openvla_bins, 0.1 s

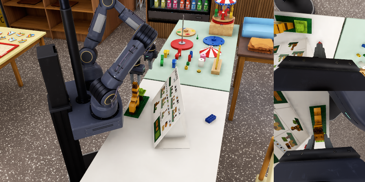R -7 -54 1678, 4 82 58, -94 -17 31, 31. L 89 -155 1779, 5 81 58, 35 -56 75, 0. Base. Camera 1118, -5 -81 -58

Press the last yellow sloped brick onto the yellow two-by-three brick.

128 128 128 128 128 128 1 128 128 127 128 128 128 0 128 128 128
